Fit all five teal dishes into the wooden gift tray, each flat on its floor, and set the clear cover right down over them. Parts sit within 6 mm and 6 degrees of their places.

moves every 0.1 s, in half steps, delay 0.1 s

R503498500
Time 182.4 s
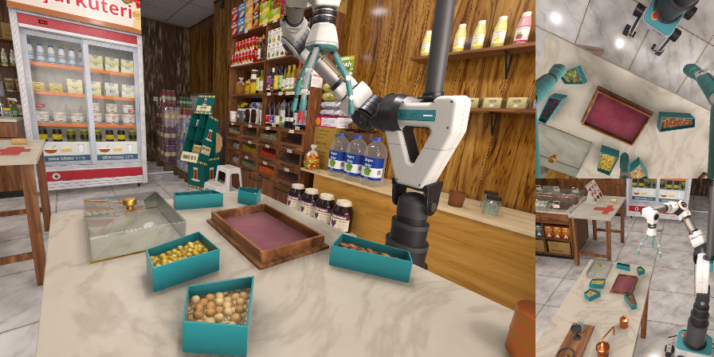C514 R535497435500600500552500415175t500404700i583548700m417548700e529432524

R491512505500502500500t500506500i495497500m505497500
R470536514500504500500t500512500i490494500m510494500
R444562524500510500500t500512500i490494500m510494500
R425584534500516500500t500511500i491495500m509495500
R413596539500520500500t500511500i490495500m510495500
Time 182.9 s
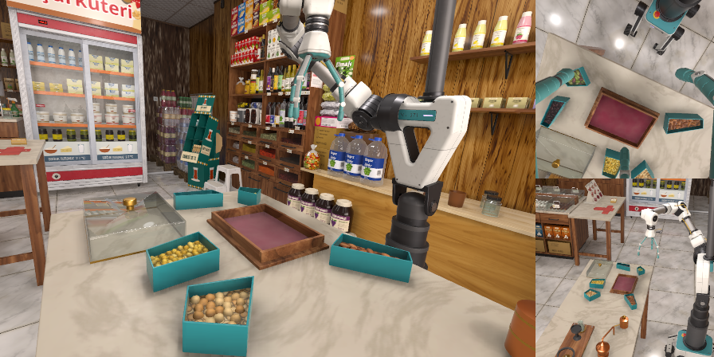C514 R530503438501600500550500413155t500416700i573542700m427542700e527435526

R409602543500522500500t500511500i490495500m510495500
R407604544501524501500t500511500i491495500m509495500
R408604541500524503500t500511500i491494500m509494500e476556539
R410608541500524503500t500511500i491494500m509494500e479552533
R413610539500524503500t500511500i490494500m510494500
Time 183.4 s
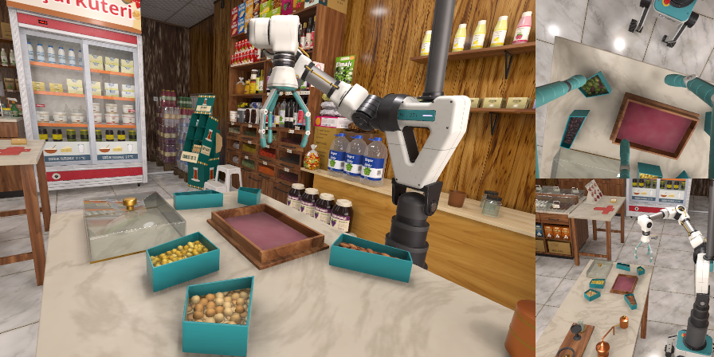C514 R513521445501600500537500407124t500433700i559535700m441535700e521446534

R422614536501524501500t500511500i490494500m510494500
R429618532501524501500t500511500i490494500m510494500e472570520
R445614526500518500500t500511500i490494500m510494500e472574517
R462604518499512501500t500510500i490495500m510494500e477566513
R480576510t500511498i487493498m513493498e485544508
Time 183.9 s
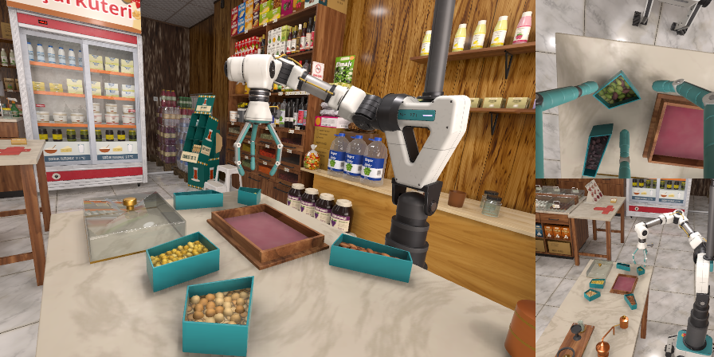C514 R496547453501600500521500402084t500453700i542524700m458524700e516458538

R493542504t500502500i499499500m501500500e491526502
R500516500t500506499i493496499m507496499e496514501
Rt500498501i503501501m497502501
Ri501501500
hold
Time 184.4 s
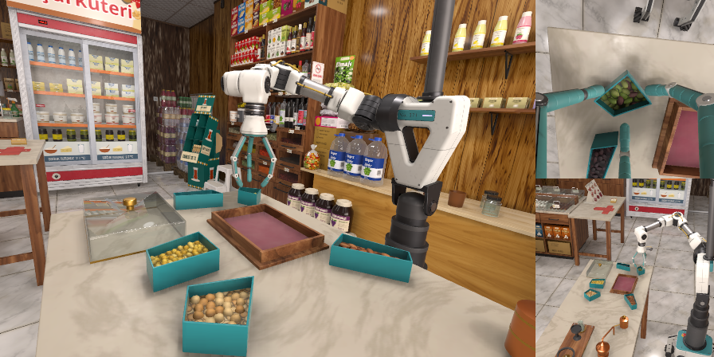C514 R494554454500600500519500402067t500460699i535520699m465520699e514463539

hold
hold
R504496499
R504494499
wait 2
R504496499
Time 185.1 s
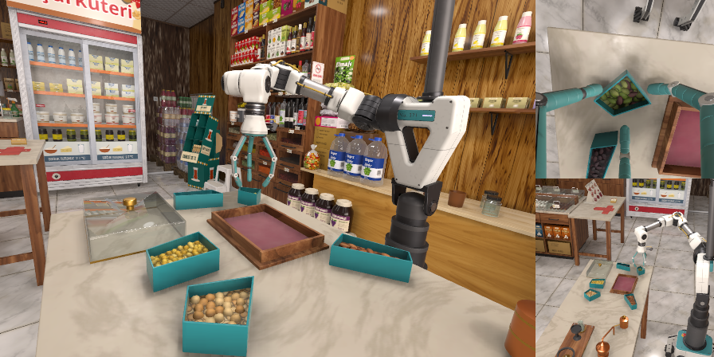C514 R494554454500600500519500402072t500458700i537521699m463522700e514463539

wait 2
R503510500
R501524501
R501534501503502500500
R501536501
R503530500
R503526500500500500500
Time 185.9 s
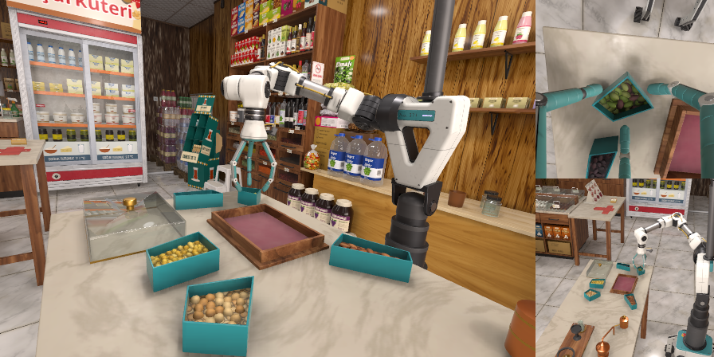C514 R494558454500600500519500402072t500458700i537521699m463522700e513465538

R503516500
hold
hold
hold
hold
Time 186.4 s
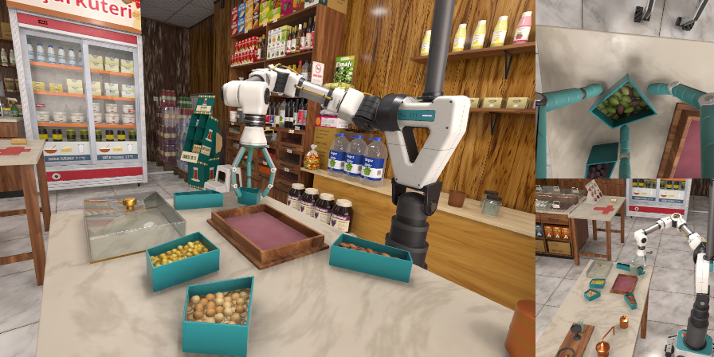C514 R494562454500600500519500402072t500458700i537521699m463522700e513466538

Rt500506500i495497500m505497500
Rt500511500i491494500m510494500
Rt500512500i490494500m511494500
Rt500502500i498499500m502499500
Rt500505499i494497499m507495498
Rt500511497i487493497m514491496
Rt500516496i481489495m520488494
hold
R503482492m519488495
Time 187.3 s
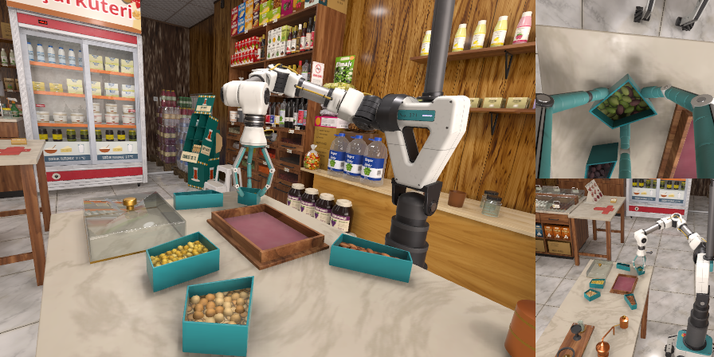C514 R494562454500600500519500402053t500468699i528516699m471518699e513466538

R505452482500496500500t500513497i483491495m518487495
R509434465500482500500
R512432451500456500500
R515448443500434500500
R513466440500422500500e492490450
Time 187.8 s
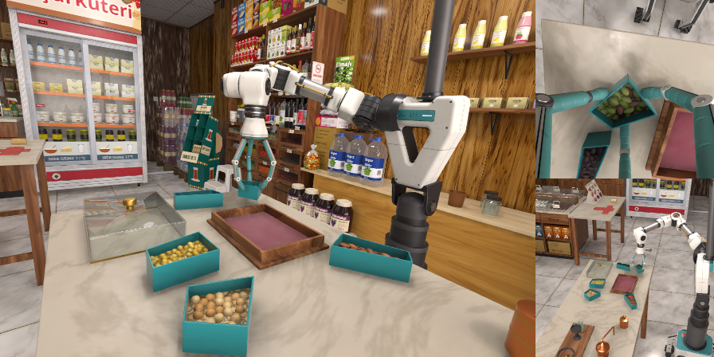C514 R495555450500600500527500404052t500468699i527516699m471517699e513463535

R513478440500416500500
R514484441500414500500
R515490440499414501500
R514494441499414501500
R514496441499414501500
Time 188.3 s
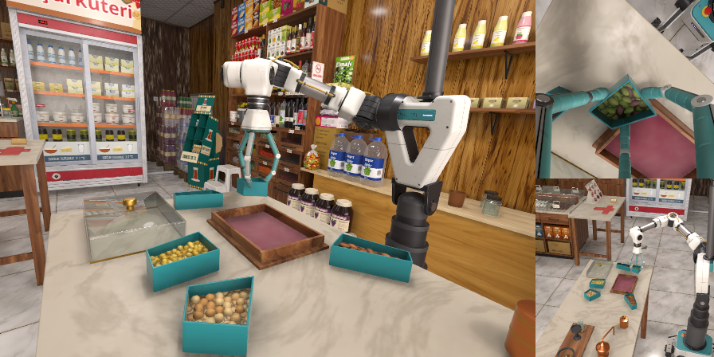C514 R496550439501600501570500429052t500468699i527516699m471517699e511462524

R514496441500414500500
R514496441500414500500
R514496441500414500500
R514498441499414501500e497510449
R514498441499414501500
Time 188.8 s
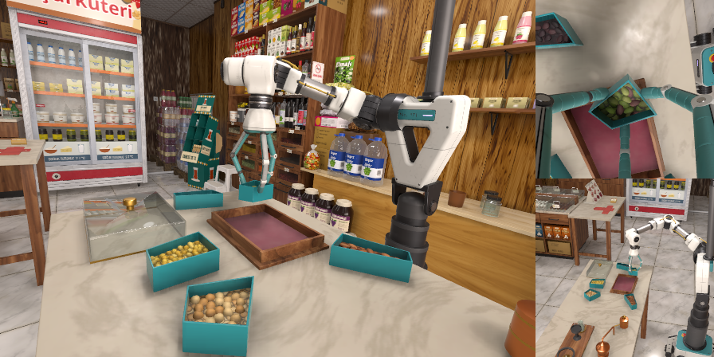C514 R499550426500600501599500486052t500468699i527516699m471517699e510465514

R515498440499414501500
R514498441499414501500
R513498440499414501500
R513498440500414500500
R513498440501414501500
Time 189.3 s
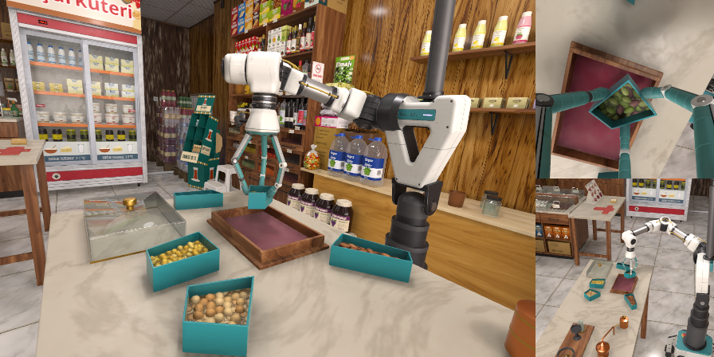C514 R501550415500600500590500544052t500468699i527516699m471517699e509467503

R515500440501414501500
R515504440499420501500
R514510436499430501500
R512514445499448501500
R510508461
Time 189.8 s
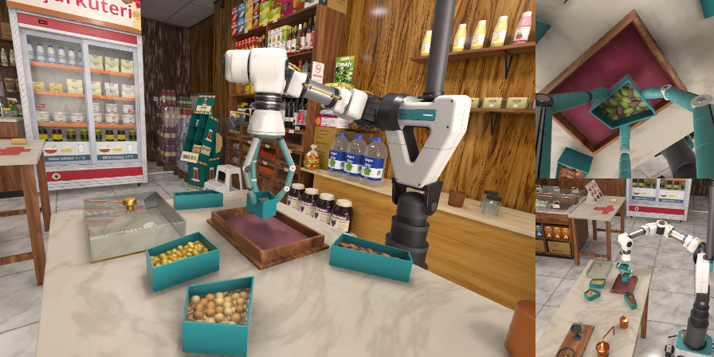C514 R503551403500600500552500585052t500468699i527516699m471517699e510470491

hold
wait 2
R503498500
R503498500500500500500
hold
R503500500501498499500
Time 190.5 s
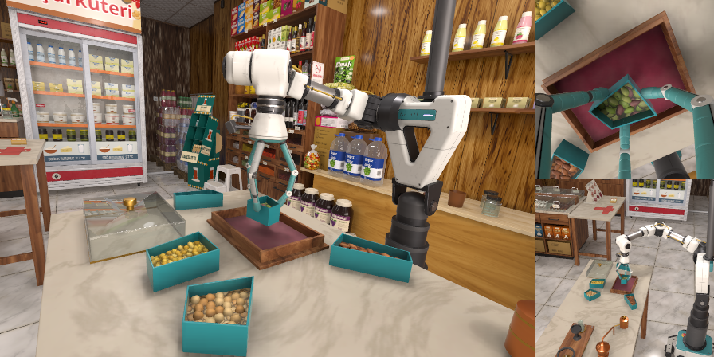C514 R504552398499600500540501591052t500468699i527516699m471517699e511472487

R504504502
R503510503500496497500e499504499
R503516503e497508500
R501518501m519486495
R503522500500500500500
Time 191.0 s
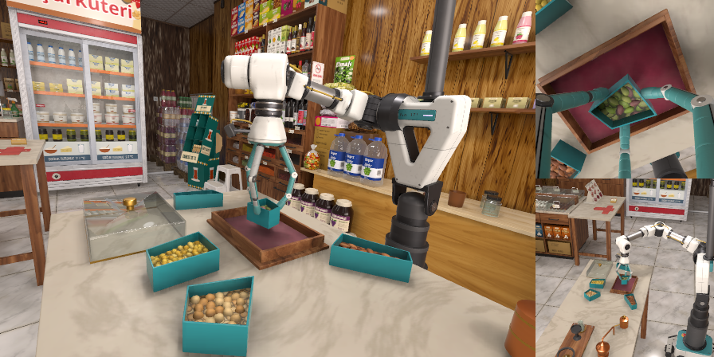C514 R504555398501600500539500592052t500468699i527516699m471517699e511472487

R503524500
R504524499
R504520499
R504514499
R503508500i485490496m519487494
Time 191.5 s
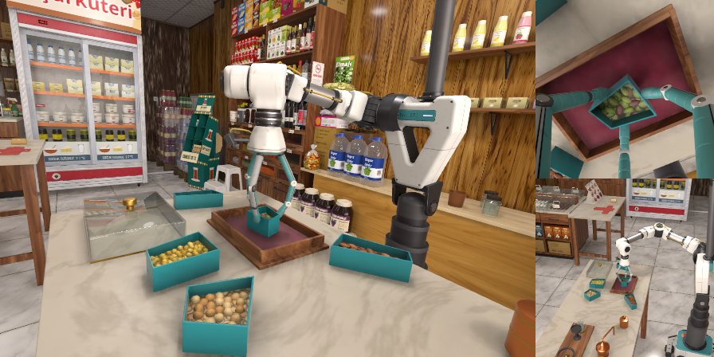C514 R504559398501600500539500592052t500468699i527516699m470517699e510474486

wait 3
Rt500510498i488493497m514490496
Rt500504499i496498499m505497499
Rt500499500i501500500m499500500
Rt500499500i501501500m499501500
Rt500498500i502501500m499501500
Rt500498500i502501500m498501500
Rt500495500i505503500m496502500
Rt500495500m496502500
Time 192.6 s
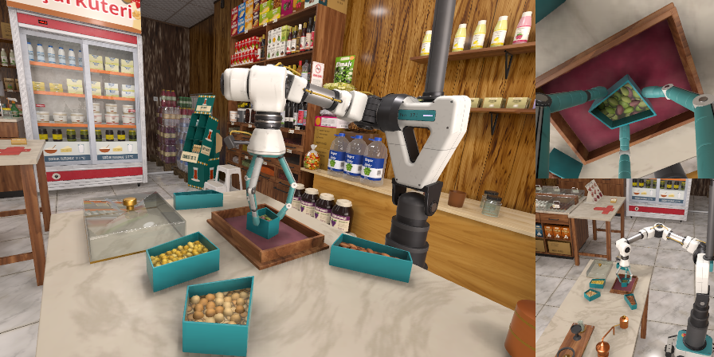C514 R504560398501600500539500592058t500465699i529517699m468518699e510475486

Ri504502500m498501500
hold
R503496500
R503478500
R503456500i501500501
R503434497
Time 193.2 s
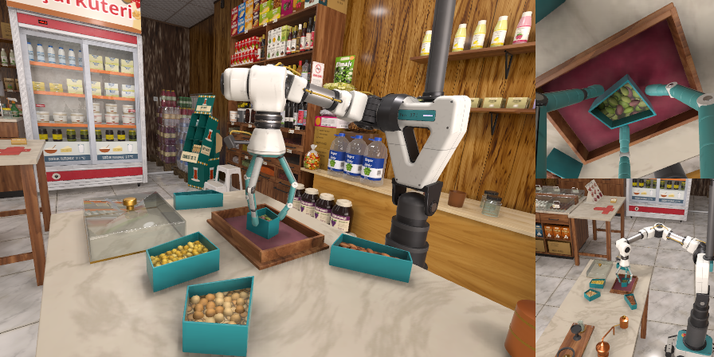C514 R504560398501600500539500592067t500460699i534520699m465520699e510475486

R503424497
R503424497
R504432499
R503454500
R503474500
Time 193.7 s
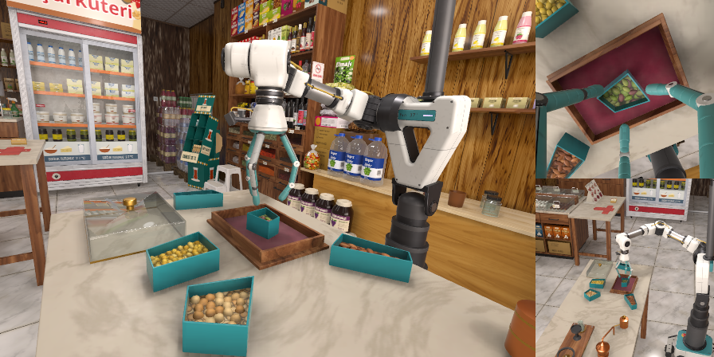C514 R504548398501600500539500592068t500460699i535520700m465520699e512469487

hold
hold
hold
B501501500
B507504500
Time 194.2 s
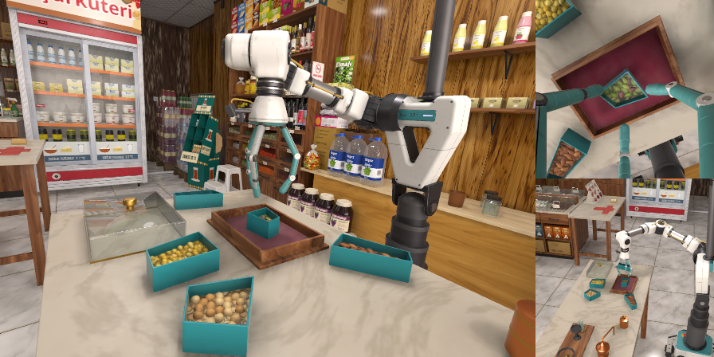C514 R504544398501600500539500592068t500460699i535520700m465520699e512468487

B518512500
B531520500
B542527499
B548531499
B550532499
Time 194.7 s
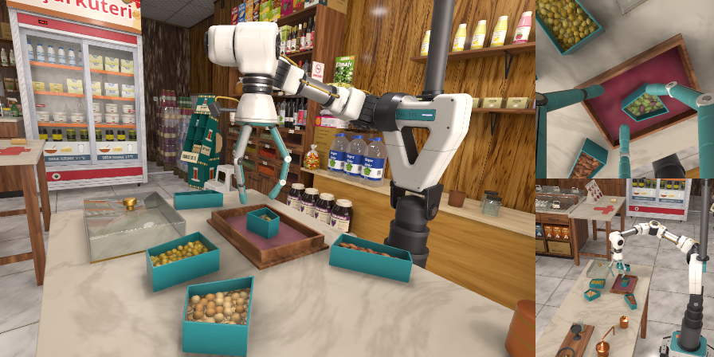C514 R496544383501600500539500592068t500460699i535520700m465520699e506468474

B547530500
B541525500
B530518500
B517510500
hold
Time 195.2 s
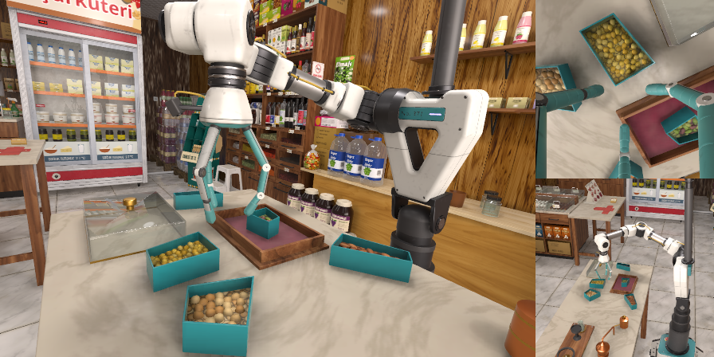C514 R486544360501600501539499592068t500460699i535520700m465520699e494468451

hold
hold
hold
hold
hold
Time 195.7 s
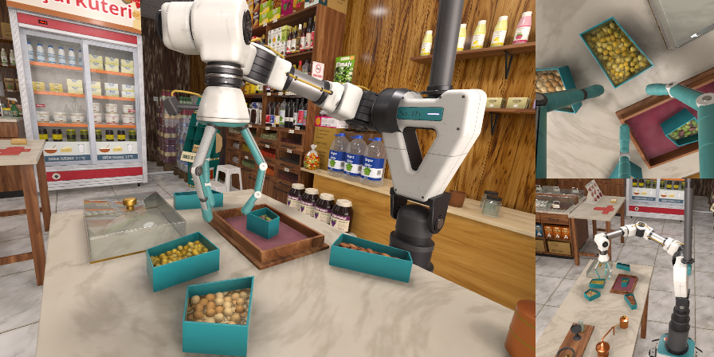C514 R485544362501600500539500592068t500460699i535520700m465520699e493468451

R508490471500508500500t500497501i502502500m498502500
R512484443500516500500t500491501i507505500m493504500
R518482407500536500500t500486500i512507500m488507500
R522486385501552501500t500484500i514508500m486508500
R525496371500566503500
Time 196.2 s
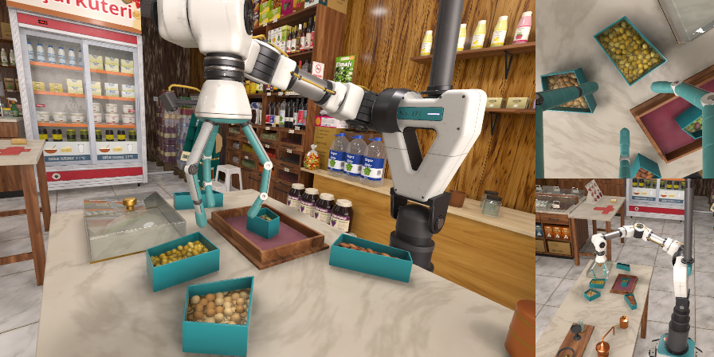C514 R487542352501600500549499587089t500449700i544525700m456525699e496468443

R526508368500570503500
R524526375500572503500m498501500
R522544391500568503500
R516562420500556503500
R511566450497540503500
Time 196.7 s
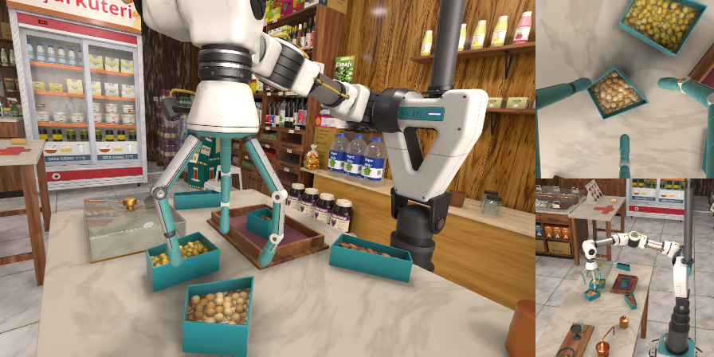C514 R491546328501600501584499555105t500441700i551529700m449529699e509473417

R505550476497524503500
hold
hold
hold
hold
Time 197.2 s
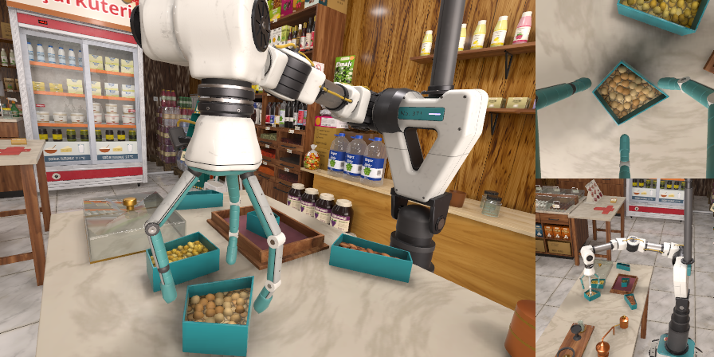C514 R491554323500600500591500542105t500441700i551529700m449529699e513479410

hold
hold
R504500502
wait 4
R503510503
R503522503
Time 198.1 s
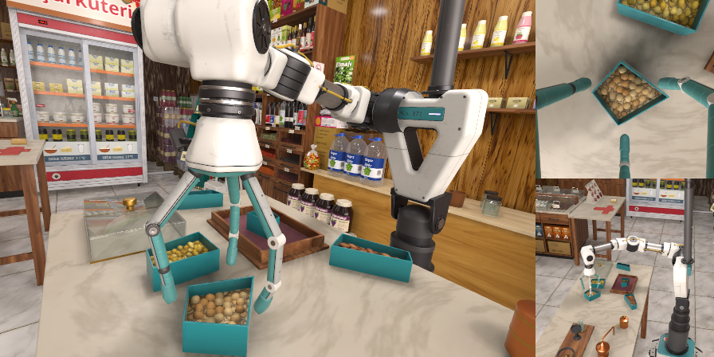C514 R491554323500600500590500543105t500441700i551529700m449529699e512479411

R503532503
R503534503
R504532502
R503526500
R503516500
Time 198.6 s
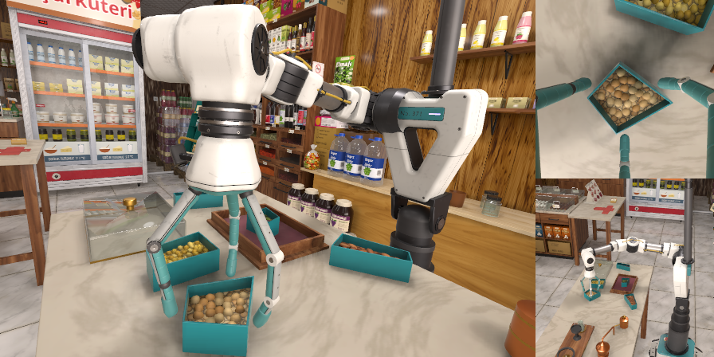C514 R491559324500600500591500542105t500441700i551529700m449529699e511482411

hold
hold
hold
Rt500502500i498499500m503499500
Rt500508500i493496500m507496500
Rt500511500i490494500m511494500
